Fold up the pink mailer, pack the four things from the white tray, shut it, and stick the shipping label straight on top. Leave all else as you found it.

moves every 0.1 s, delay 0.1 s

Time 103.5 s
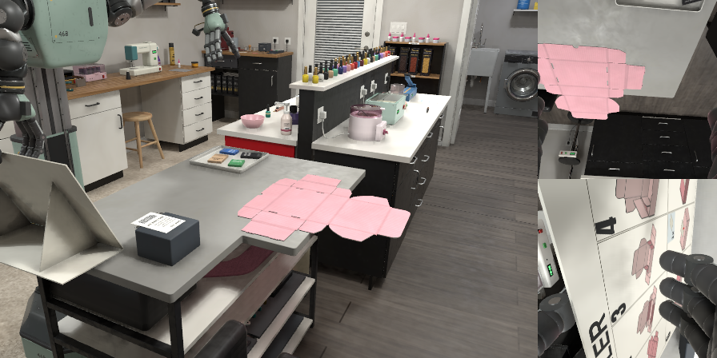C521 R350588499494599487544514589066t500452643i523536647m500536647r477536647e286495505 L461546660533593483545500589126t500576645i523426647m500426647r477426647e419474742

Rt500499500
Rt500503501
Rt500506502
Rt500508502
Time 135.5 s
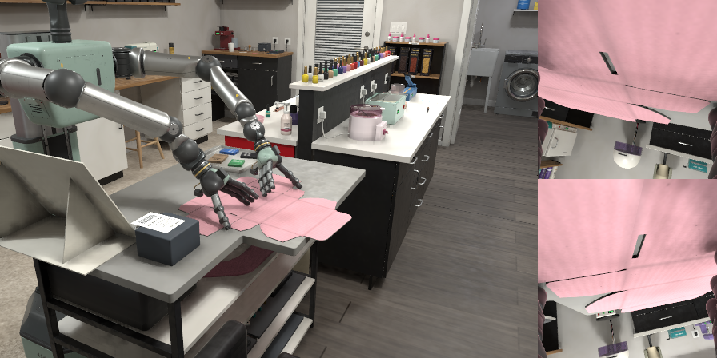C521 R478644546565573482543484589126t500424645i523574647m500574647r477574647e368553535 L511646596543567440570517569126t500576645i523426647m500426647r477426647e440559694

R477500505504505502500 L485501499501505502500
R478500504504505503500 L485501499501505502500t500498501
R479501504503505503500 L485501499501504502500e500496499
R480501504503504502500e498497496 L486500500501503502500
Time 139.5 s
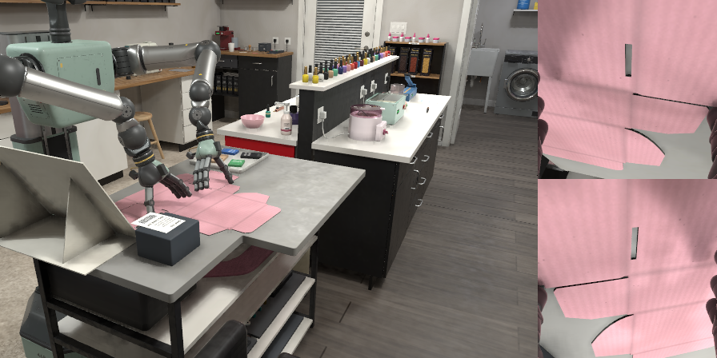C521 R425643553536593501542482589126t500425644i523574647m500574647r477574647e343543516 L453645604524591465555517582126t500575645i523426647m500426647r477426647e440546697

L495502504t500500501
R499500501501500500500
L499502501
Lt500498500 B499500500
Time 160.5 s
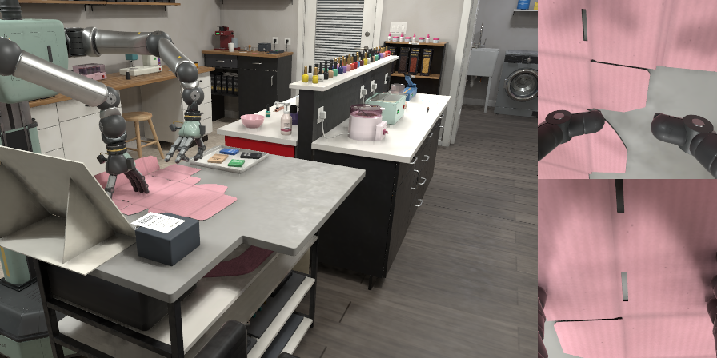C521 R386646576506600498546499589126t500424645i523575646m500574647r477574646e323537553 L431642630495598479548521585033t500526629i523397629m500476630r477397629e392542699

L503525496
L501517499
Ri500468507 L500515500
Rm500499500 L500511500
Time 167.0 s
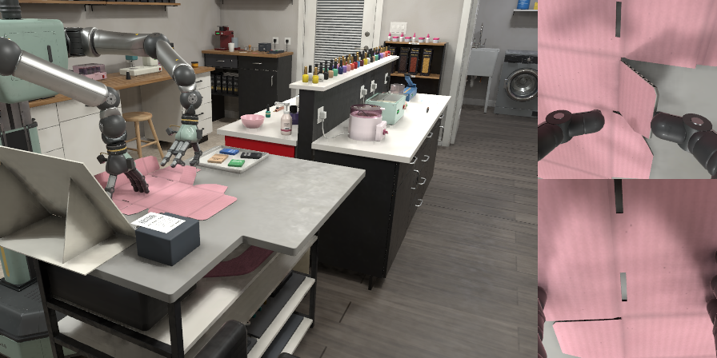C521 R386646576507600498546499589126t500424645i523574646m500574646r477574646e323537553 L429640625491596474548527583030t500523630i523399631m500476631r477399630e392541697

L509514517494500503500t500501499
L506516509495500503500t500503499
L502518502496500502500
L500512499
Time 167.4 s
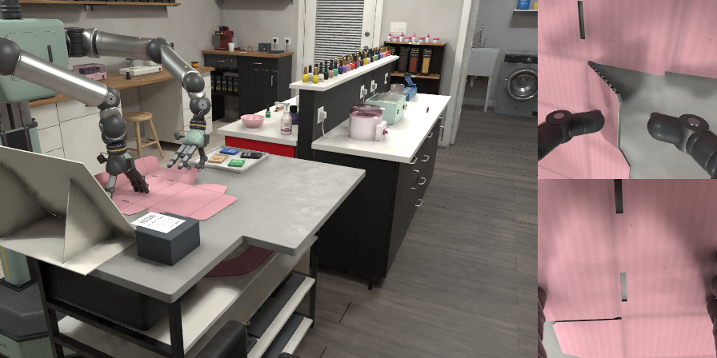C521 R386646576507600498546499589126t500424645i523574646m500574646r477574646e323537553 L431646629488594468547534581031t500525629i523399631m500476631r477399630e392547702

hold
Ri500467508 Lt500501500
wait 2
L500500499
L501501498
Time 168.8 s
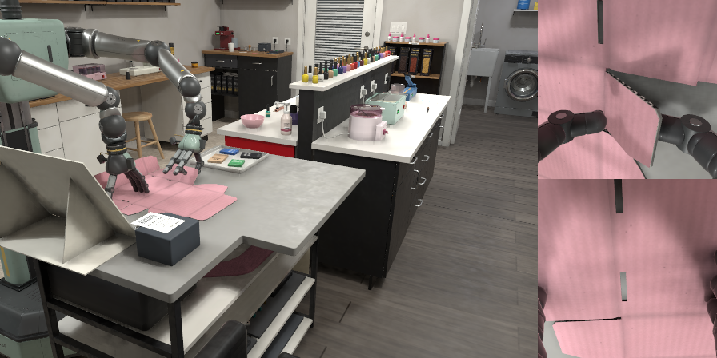C521 R386646576507600498546498589126t500424645i523574647m500574646r477574646e323537553 L427646621491596473548528583027t500524628i523401633m500479629r477399631e391546693

L493494487512499493500t500496499i500499499m500506499r500502502
Rt500520506 L497495494507499491500t500495498i500503503m500507497r500506505
L501496499500498490500t500500501i500496496m500498502r500497498
L506498505493498491500i500496497e507496531
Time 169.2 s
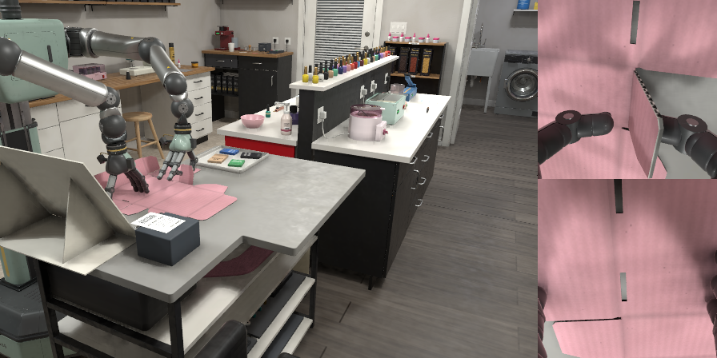C521 R386646576507600498546499589126t500424645i523574647m500574646r477574646e323537553 L426644617505599484548511587019t500521628i523404635m500485628r477403634e390543689

L506497507488498491500i500494494r500496497
L504498505491498494500t500502501m500497501r500497497
Li500498498
hold
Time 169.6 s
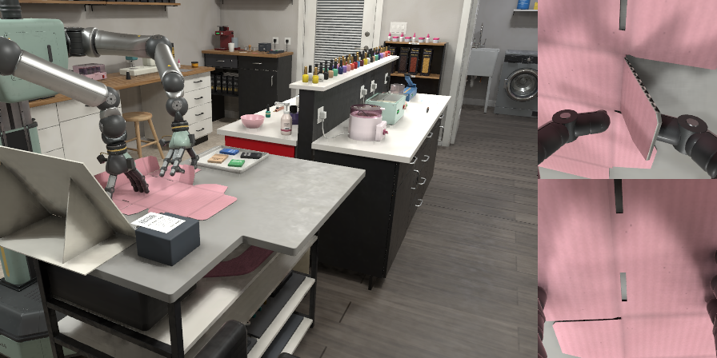C521 R386646576507600498546498589126t500424645i523574647m500574646r477574646e323537553 L428643619514595473547517586026t500523629i523399630m500479631r477399631e392543701

Ri500468506
Lt500499499
Lm500502499
Lm500505500
Lm500505500
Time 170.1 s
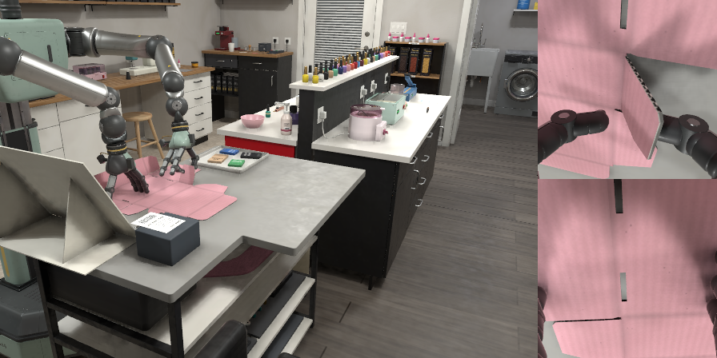C521 R386646576507600498546499589126t500424645i523574646m500574646r477574646e323536553 L428643619514595473548517586025t500523629i523398629m500480631r477398629e392543701

Lm500505500
Ri500468507 Lm500505500
Lm500505500
Lm500505500
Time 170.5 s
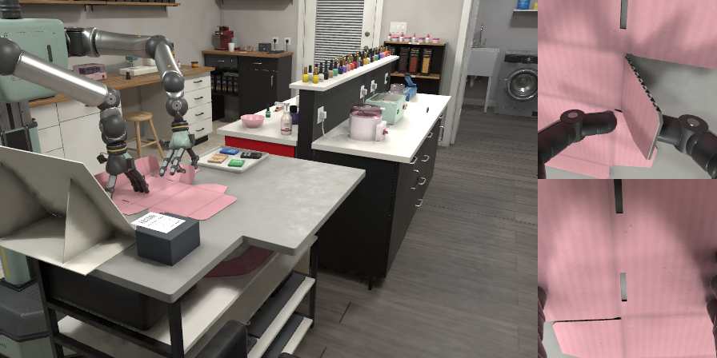C521 R386646576507600498546499589126t500424645i523574646m500574646r477574646e323536553 L428643619514595473548517586018t500523629i523398629m500487631r477398629e392543701

Lm500505500
Rt500519506 Lm500505500
Lm500505500
Lm500505500
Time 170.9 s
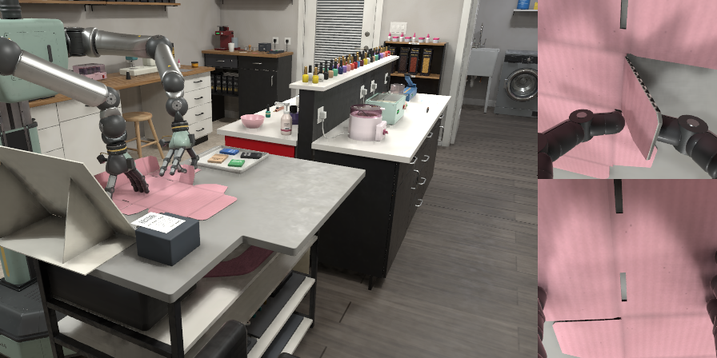C521 R386646576507600498546499589126t500424645i523574646m500574646r477574646e323536553 L428643619514595473548517586013t500523629i523398629m500493631r477398629e392543701

Lt500496499m500502498
Lt500492497i500504503m500507494r500504504
Lt500488495i500506505m500513490r500506505
Lt500487494i500506505m500515489r500506505
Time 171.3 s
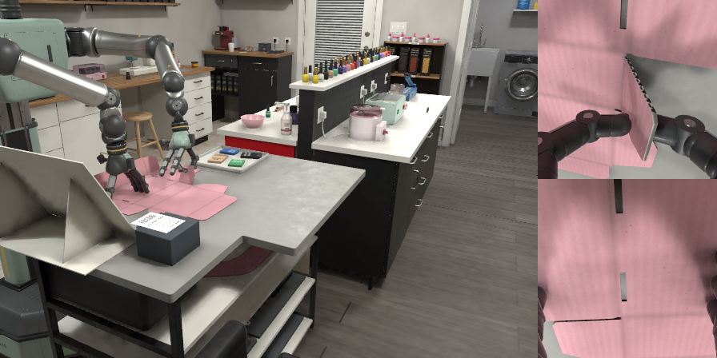C521 R386646576507600498546499589126t500424645i523574646m500574646r477574646e323536553 L428643619514595473548517586002t500518627i523400631m500498626r477400632e392543701

Li500506505m500512492r500506505
Lt500488494i500506505m500515491r500506505
Li500507505r500507505
Lt500488494i500507504m500516490
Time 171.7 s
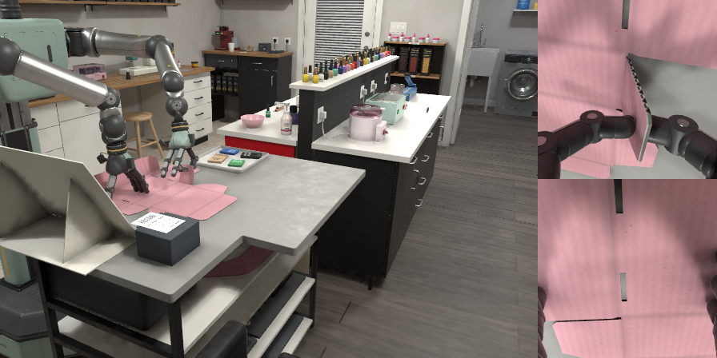C521 R386646576507600498546499589126t500424645i523574646m500574646r477574646e323536553 L427642619514595473547518586000t500516627i523407637m500498627r477407637e392543701

Ri500468508m500500501 Li500507504
Li500507504r500505503
L500501501500501500500i500507504m500517489r500505503
L495499503497504502500i500507504r500505503
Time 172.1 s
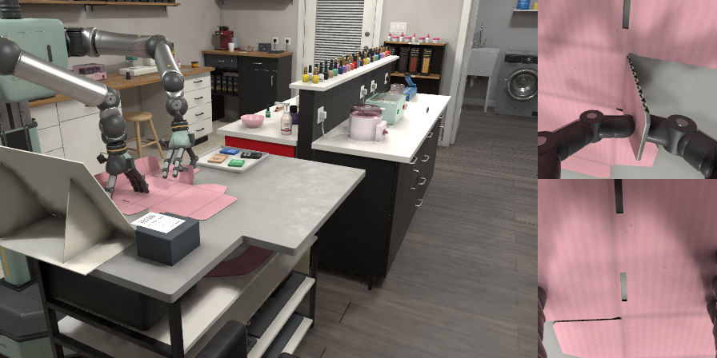C521 R386646576507600498546498589126t500424645i523574647m500574647r477574646e323536553 L427642618513595472548519585000t500515628i523417642m500498628r477414642e392543701

L490496506495507503500i500507503r500504502
Ri500469507 L485497507499507501500
L483498506504505498500m500517487r500503501
Rt500518506i500469506 L482500506508503496500r500503501
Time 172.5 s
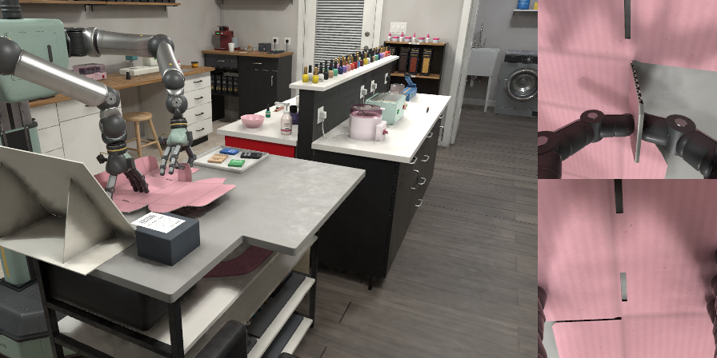C521 R386646576506600499544498590126t500424645i523574647m500574647r477574646e323536553 L423640620510595470554520581000t500514628i523423645m500498629r477418643e393541707

Rm500500499 L481502506508501496500
L481505506508500496500t500490494r500504502
L481508507508499496500
Rm500499500 L482510507507498497500
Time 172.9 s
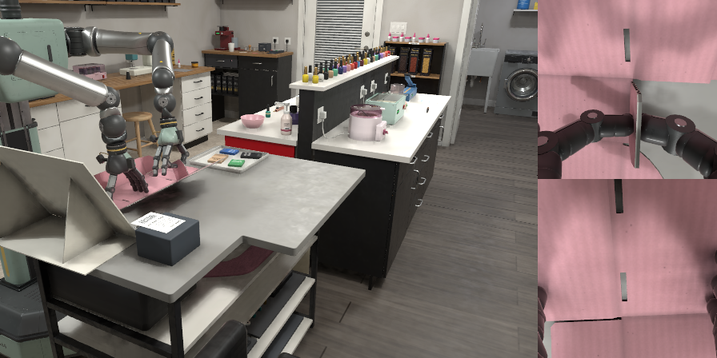C521 R386646576506600499543499590126t500424645i523574647m500574646r477574646e323536553 L416640623517596479555508583000t500514627i523423645m500498629r477421645e393539704

L484512506506497498500
L489510504505498499500t500491496m500518486e499500489
hold
Ri500469506
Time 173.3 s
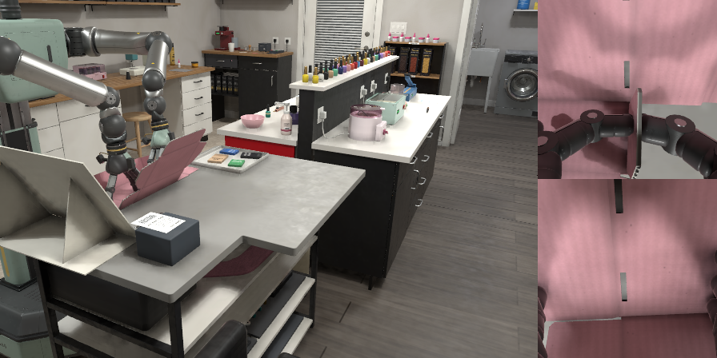C521 R386646576506600498543499590126t500425645i523574647m500574646r477574646e323537553 L412642624520597485553502585000t500514627i523423645m500498628r477423645e392539701

Rt500517506
L498506501
L495508503501499500500
R494517498 L492510505501498500500
R490510497 L490511506502497500500
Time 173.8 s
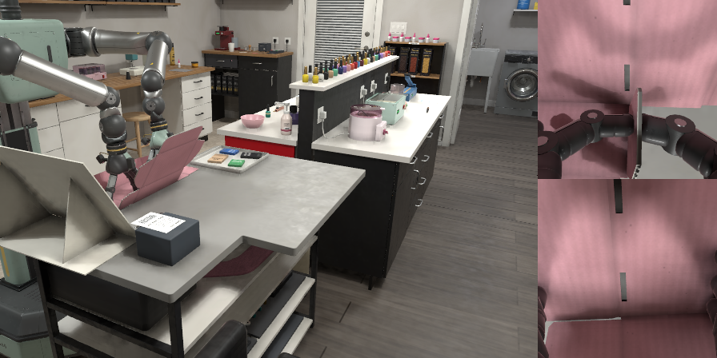C521 R386646576507600498543499590126t500425645i523574647m500574646r477574646e323536553 L411643625521597485552502586000t500514627i523423645m500498628r477423645e392540701

R486501496 L491511506m500518485
R483493496t500514504i500472506e493490492 L491512505502498500500
R484486496t500509502i500478504 L492512505
R487481497t500498499i500491501 L494513505501498500500
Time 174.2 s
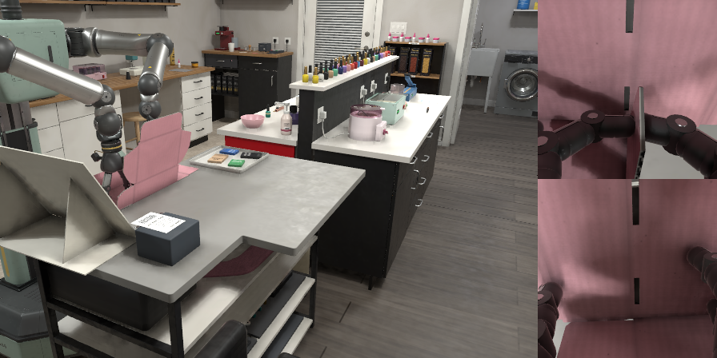C521 R381643574506600498544499590117t500439650i523548653m500574646r477574646e320532549 L408646626521597487550500587000t500515628i523423645m500499627r477423645e392541701

R489479498t500488496i500519497 L496513504
R493487499t500486495i500526494 L498510503m500517488
Ri500524494 Lt500489493m500515490
Ri500514495
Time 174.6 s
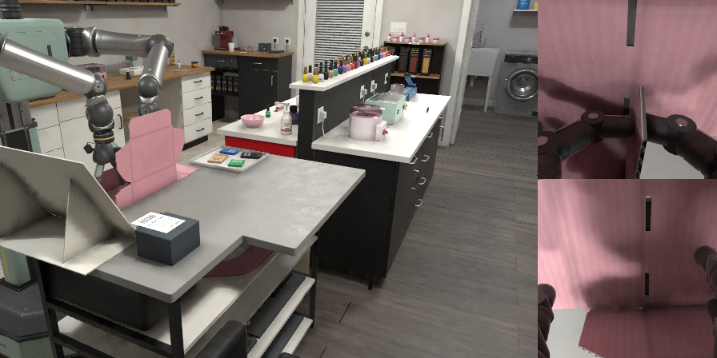C521 R378637574506600497544500590126t500428646i523567649m500574646r477574646e317529546 L407648627521597486548502588000t500515628i523421644m500499627r477423645e392542701

Ri500507498
hold
Ri500501500
Rt500499500
R500501500
hold
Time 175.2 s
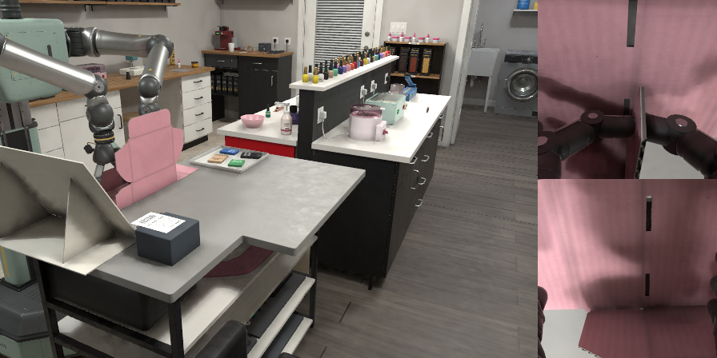C521 R378638574506600497544500590126t500424645i523574647m500574646r477574646e317529546 L407648627521597486548502588000t500515628i523421644m500498627r477423645e392542702

hold
hold
R497495499498493498500t500504500i500496500m500496500r500496500
R494491497496485497500t500507500i500493500m500493500r500493500
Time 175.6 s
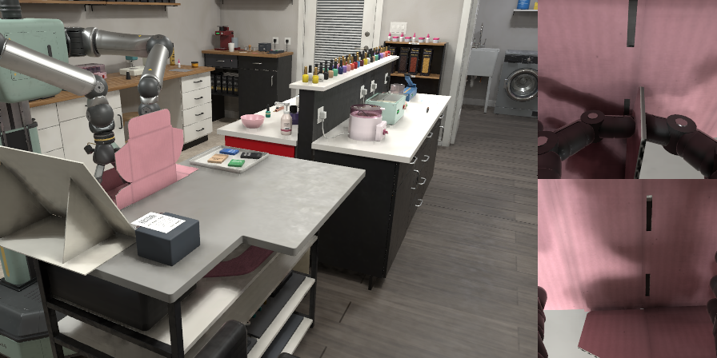C521 R377636573508600495537501593126t500426645i523572647m500571647r477572647e316528546 L407648627521597486548502588000t500515628i523421644m500498627r477423645e392542702

R493489496494482496500t500510500i500490500m500490500r500490500
R493489496494482496500t500510500i500490500m500490500r500490500
R493489496495482496500t500509500i500489500m500489500r500489500
R493490496495483496500t500508500i500489500m500489500r500489500
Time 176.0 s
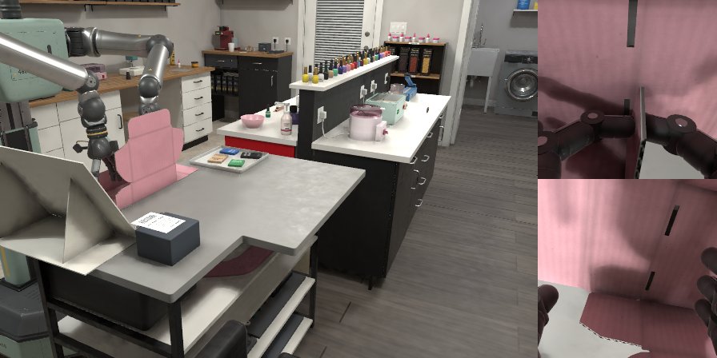C521 R375632572515598491514507599106t500436646i523561647m500560647r477561647e313523543 L407648627521597486548502588000t500515628i523421644m500498627r477423645e392542702

R493490496495483496500t500506500i500489500m500489500r500489500e488495491
R493490497495482496500t500506499i500489500m500489500r500488500e487498490
R494489496495482496500t500506499i500489500m500488500r500488500e486496490
R494489496495483496500t500508499i500489500m500488500r500488500
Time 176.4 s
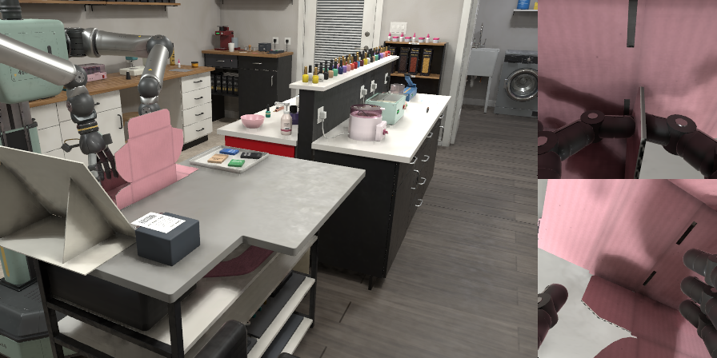C521 R372628570524596488488515598086t500443645i523548647m500547647r477547647e307520539 L407648627521597486548502588000t500515628i523421644m500498627r477423645e392543702

R493490496495483496500t500509500i500489500m500488500r500489500
R494490496495483496500t500510500i500488500m500489500r500489500
R498495494494482496500t500510500i500488500m500488500r500488500
R503500493493483496500t500510500i500488500m500488500r500488500e489508490
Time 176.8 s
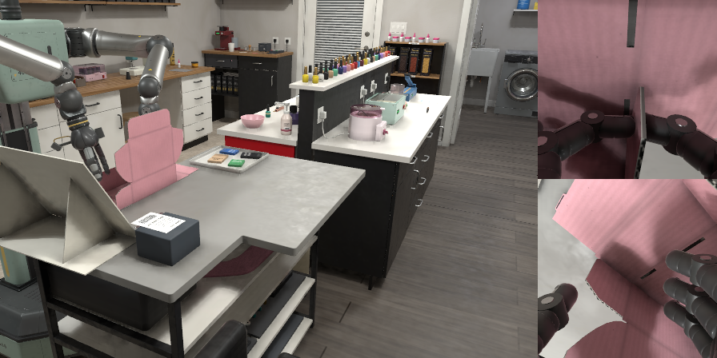C521 R371624567534593487461526588060t500454645i523533647m500532647r477532647e300518535 L407648627521597486548502588000t500515628i523421644m500498627r477423645e392543702

R506504492493483496500t500510500i500488500m500488500r500488500e491514490
R508506491493483496500t500510500i500494500m500495500r500495500e493510493
R508506490493483496500t500511500i500494500m500495500r500495500e492510493
R508506491493483496500t500512500i500496500r500497500e490517491
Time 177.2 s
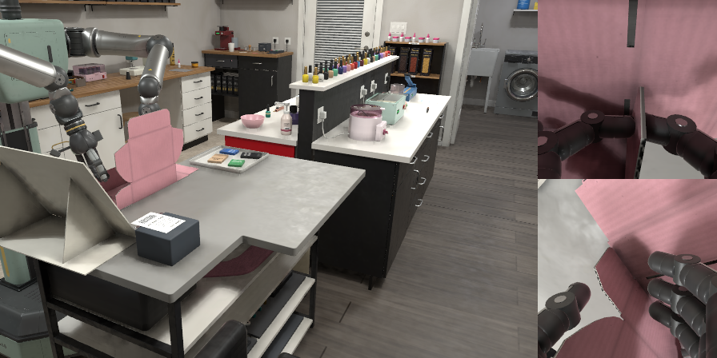C521 R374626563542590487442537573041t500465645i523524647m500523647r477524647e296522531 L407648627520597486548502588000t500515628i523421644m500498627r477423645e392543702

R509506491493483495500t500512500
R509507490493483495500t500503499i500498499m500498499r500498499
R509506490493483495500t500508498i500495499m500495499r500494499e489515492
R509507490493484496500t500503500i500499500m500499500r500499500e486519491
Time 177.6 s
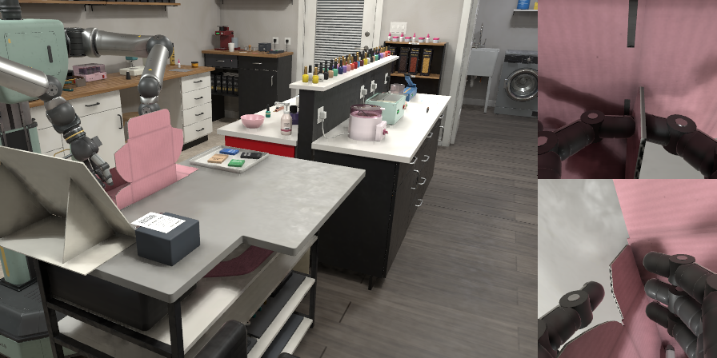C521 R378629559550586489430547554031t500472645i523520646m500521646r477521646e291528528 L407648626520597486548502588000t500515628i523421644m500498627r477423645e392543702

R510511491494486496500t500502500e493515495
R512515492495489497500t500507498i500498499m500498499r500498499e500513499
R514521497497494498500t500502500i500502500m500501500r500502500e510513504
R514525502
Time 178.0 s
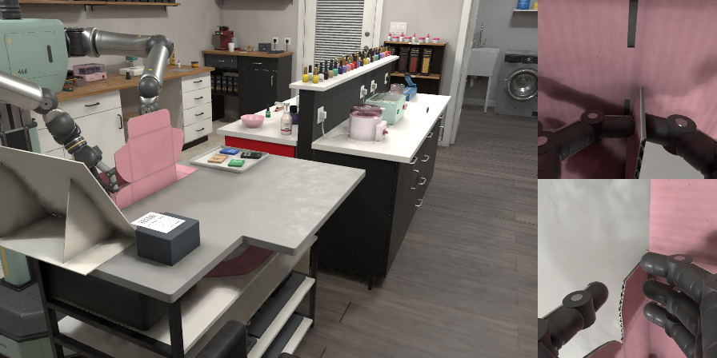C521 R384637556554583491425553539024t500478644i523519646m500519646r477519646e291534527 L407648626520597486548502588000t500515628i523421644m500498627r477423645e392542702

R504520509m500502501
R492511516501500501500
R482504523504499504500
R480498527507498507500
